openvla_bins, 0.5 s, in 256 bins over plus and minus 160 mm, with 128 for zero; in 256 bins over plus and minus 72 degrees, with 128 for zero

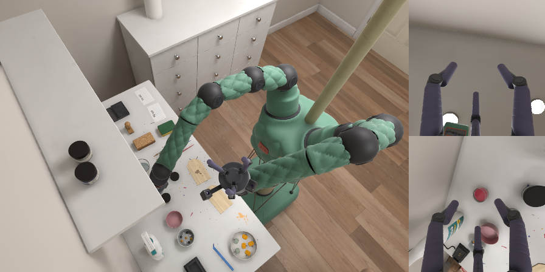R -259 298 1189, -38 67 64, -11 -72 69, 75. L 54 83 617, -25 -29 -92, 2 95 -30, 83. Camera 1312, 4 -50 -87

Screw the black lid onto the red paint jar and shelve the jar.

125 135 132 129 125 126 188 136 132 133 114 110 138 187
